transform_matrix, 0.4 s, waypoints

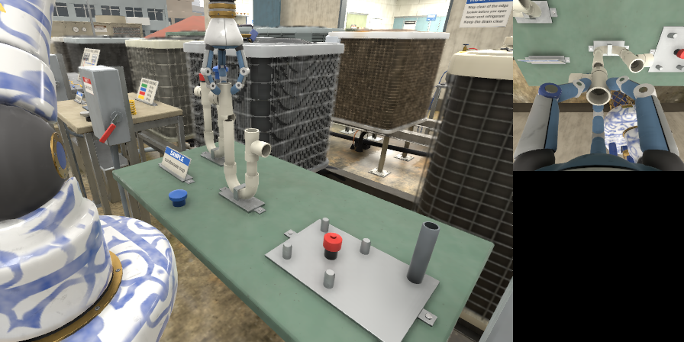R 531 148 298, -1 0 -100, -64 -77 1, 27, tips 0 -21 145, 18 11 146, -20 11 146. Base. Camera 12 -348 413, 72 55 -43, 61 -79 1
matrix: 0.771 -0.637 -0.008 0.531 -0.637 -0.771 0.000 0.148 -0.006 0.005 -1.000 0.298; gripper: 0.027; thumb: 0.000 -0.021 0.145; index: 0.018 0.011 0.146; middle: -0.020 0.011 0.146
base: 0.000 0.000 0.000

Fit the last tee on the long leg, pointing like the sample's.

matrix: 0.765 -0.644 -0.012 0.536 -0.644 -0.765 0.011 0.147 -0.017 -0.001 -1.000 0.296; gripper: 0.013; thumb: 0.000 0.003 0.132; index: -0.011 -0.005 0.126; middle: 0.011 -0.006 0.126
